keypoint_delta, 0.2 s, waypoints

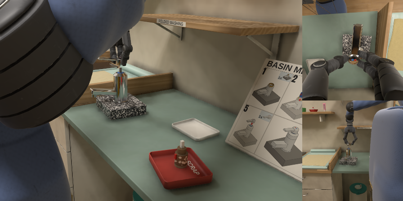R -105 222 1078, -1 100 -1, -47 1 88, 24, tips 0 -23 176, 15 25 178, -15 22 177. Camera 439, 1 34 94, 100 -3 0

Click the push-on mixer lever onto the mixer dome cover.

R495502516495500516508499490t500523490i500479492m500483494
